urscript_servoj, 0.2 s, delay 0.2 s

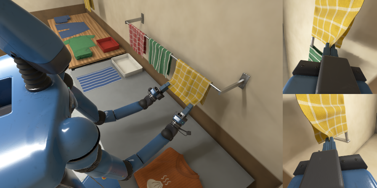R joints -9 14 85 0 28 -89, 693 -113 398, 80 13 59, -58 -10 81, 2. L joints -9 14 84 -1 28 -89, 696 112 397, 80 -14 59, 58 -10 -81, 6. Torso joints 737. Base. Camera 124 -536 1133, 35 63 -70, 87 -49 -1
servoj([-0.1641, 0.2397, 1.4765, -0.0059, 0.4863, -1.5612]) # right
rq_move(250) # right
servoj([-0.1638, 0.2492, 1.4632, -0.0211, 0.4868, -1.5504]) # left
rq_move(239) # left
set_torso([0.737])
set_base([0.000, 0.000, 0.0000])

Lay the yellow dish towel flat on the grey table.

servoj([-0.1650, 0.2133, 1.5530, -0.0062, 0.4001, -1.5621]) # right
rq_move(254) # right
servoj([-0.1666, 0.2223, 1.5417, -0.0181, 0.3970, -1.5530]) # left
rq_move(255) # left
set_base([0.000, 0.000, 0.0001])
